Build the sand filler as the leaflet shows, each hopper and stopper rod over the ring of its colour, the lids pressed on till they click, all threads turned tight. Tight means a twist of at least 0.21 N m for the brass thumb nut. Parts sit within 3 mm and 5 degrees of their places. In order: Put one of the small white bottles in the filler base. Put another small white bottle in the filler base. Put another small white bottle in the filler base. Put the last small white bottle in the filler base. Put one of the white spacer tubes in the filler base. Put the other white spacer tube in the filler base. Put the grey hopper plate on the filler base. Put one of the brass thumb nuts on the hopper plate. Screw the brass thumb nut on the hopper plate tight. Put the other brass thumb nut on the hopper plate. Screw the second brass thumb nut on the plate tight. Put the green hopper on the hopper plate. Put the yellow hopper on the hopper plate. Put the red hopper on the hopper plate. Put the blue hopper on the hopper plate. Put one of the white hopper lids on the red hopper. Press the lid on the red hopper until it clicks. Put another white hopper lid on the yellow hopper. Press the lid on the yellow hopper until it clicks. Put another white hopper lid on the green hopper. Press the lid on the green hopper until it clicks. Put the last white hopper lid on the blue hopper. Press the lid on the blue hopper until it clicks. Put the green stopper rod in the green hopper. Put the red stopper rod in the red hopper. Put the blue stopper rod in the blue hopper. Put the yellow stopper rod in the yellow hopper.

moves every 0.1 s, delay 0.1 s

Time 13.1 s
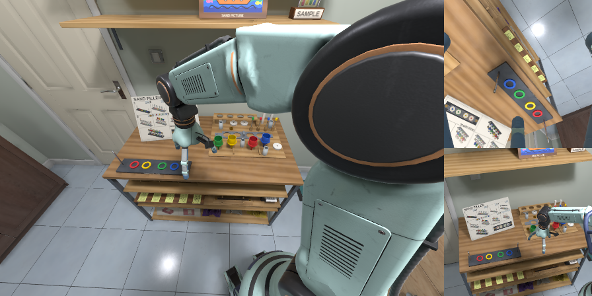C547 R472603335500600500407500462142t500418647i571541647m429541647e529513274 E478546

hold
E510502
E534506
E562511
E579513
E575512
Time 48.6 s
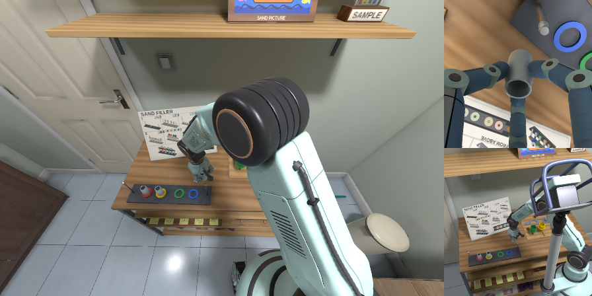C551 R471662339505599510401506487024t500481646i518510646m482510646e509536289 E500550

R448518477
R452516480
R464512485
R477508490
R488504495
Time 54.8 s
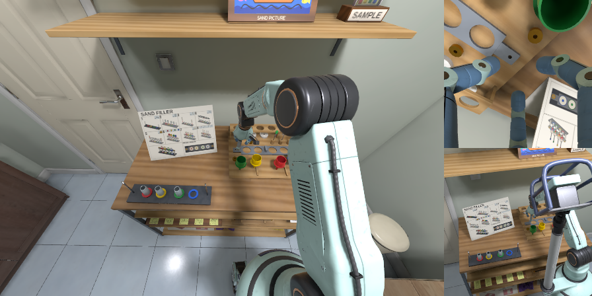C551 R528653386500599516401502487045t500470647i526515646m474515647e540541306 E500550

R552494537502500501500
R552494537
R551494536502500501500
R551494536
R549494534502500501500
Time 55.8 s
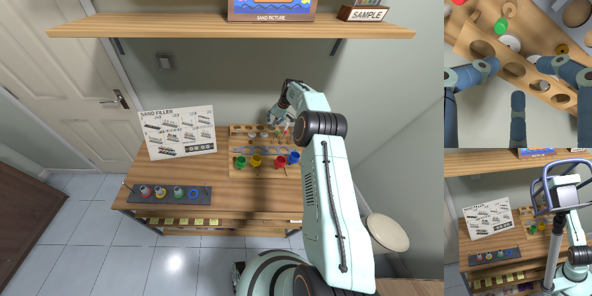C551 R577648420496598519401498487045t500470647i526515646m474515647e565573323 E500550

hold
R500499500501500500500
hold
hold
hold
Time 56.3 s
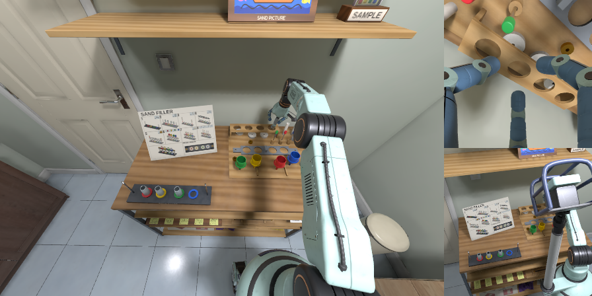C551 R578648421496598520401499488045t500470647i526515646m474515647e566573323 E500550

B500497500
B501492500
B502485500
B503480500
B503475501
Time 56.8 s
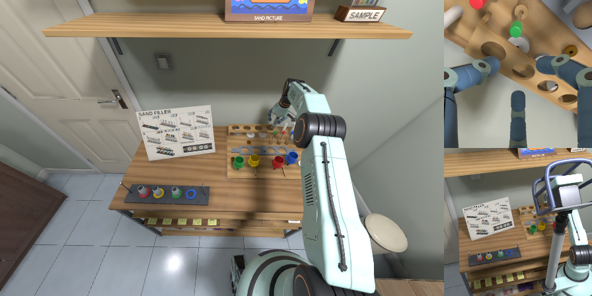C551 R578648421496598520401499488045t500470647i526515646m474515647e565573323 E500550

B504471501
B504468500
B504467500
B505465500
B505464501
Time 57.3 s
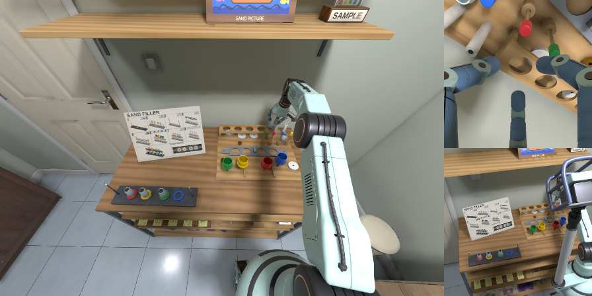C551 R578648421496598520401499488045t500470647i526515646m474515647e564573323 E500550

B505465500
B504467500
B504470500
B504473501
B503477501
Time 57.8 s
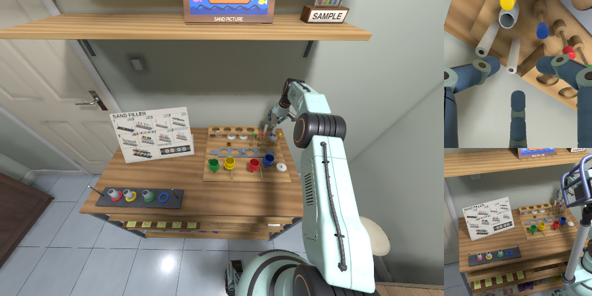C551 R578648421496598520401498488045t500470647i526515646m474515647e564573323 E500550

B502483500
B502488500
B501493500
hold
R499500500
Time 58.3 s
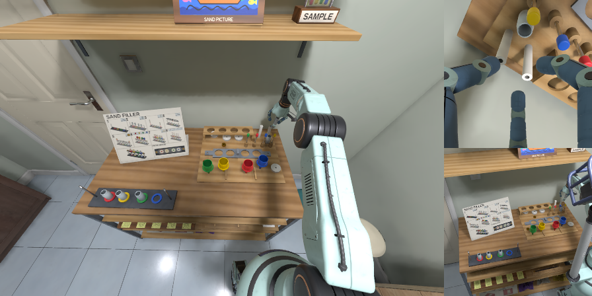C551 R577648421496598520401498488045t500470647i526515646m474515647e565573323 E500550

hold
hold
hold
R500512500
R498523499
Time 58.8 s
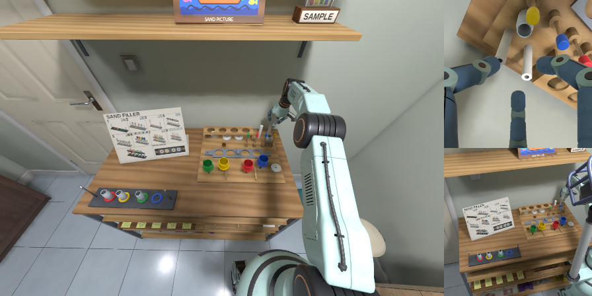C551 R578648421496598520401499488045t500470647i526515646m474515647e566573323 E500550

R498527499
R498523500
R499514500
R500505500
hold
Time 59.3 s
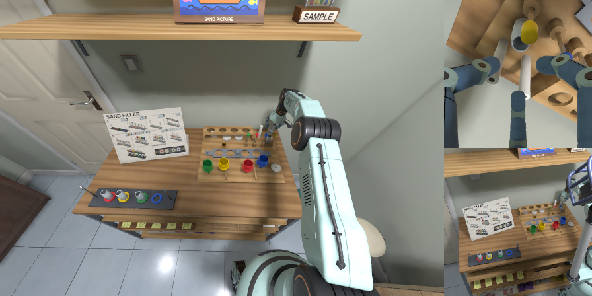C551 R577659421496598520401499488045t500470647i526515646m474515647e566577324 E500550

hold
R501508499
R502516498500500501500
R502520498
R502520499
R501521499
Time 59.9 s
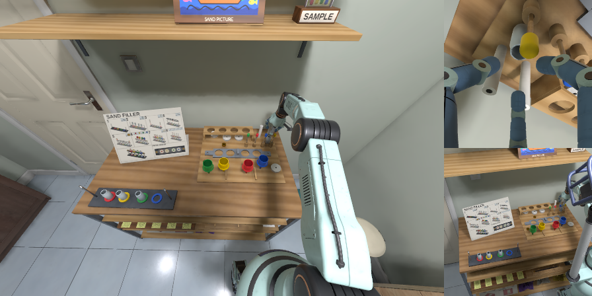C551 R577665420495598520401498488045t500470647i526515646m474515647e566579325 E500550

R500522500
R500521501
R500522500
R500518500
R500514500
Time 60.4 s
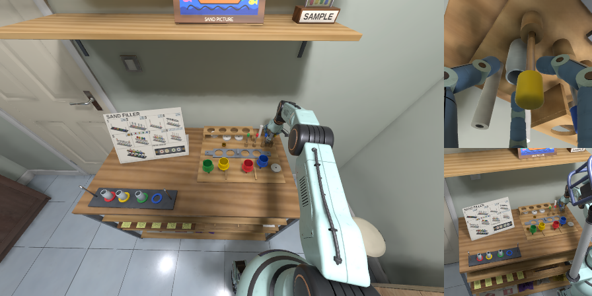C551 R578677420495598520401498488045t500470647i526515646m474515647e567587326 E500550

R500508500
R500503500
hold
Rt500506500i496497500m506496500
Rt500512500i490494500m511493500
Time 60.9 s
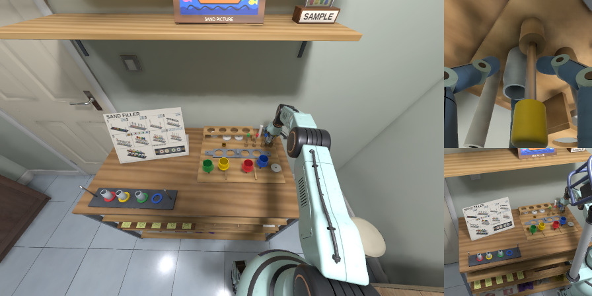C551 R578680420495598520401498488044t500470647i526515646m474515647e567589327 E500550

Rt500512500
Rt500505500i494497500m505497499
Ri499500500m502499499
Rt500504498i496497498m506497497
Rt500507497i493496496m509495496
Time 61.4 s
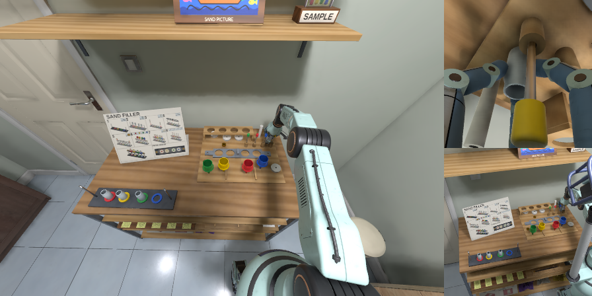C551 R578680420495598520401498488026t500480647i519511647m482510647e567589327 E500550

hold
Rm507496497
Rt500505498
hold
R500498500
R500489500
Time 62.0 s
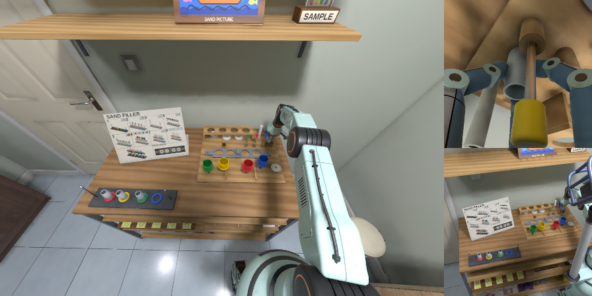C551 R578680420495598520401498488024t500480646i519511646m483510646e567589327 E500550

R500477500
R500462500
R500450499
R497446497
R492449494
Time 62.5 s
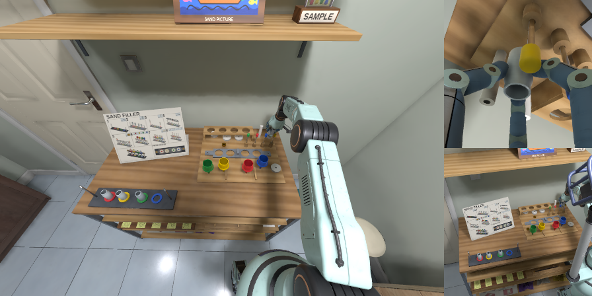C551 R578662420495598521401498488024t500480646i519511646m483510646e566575324 E500550

R480462488500501500500
R468476481500502500500
R457487474499502500500
R449495469499503500500
R445498466
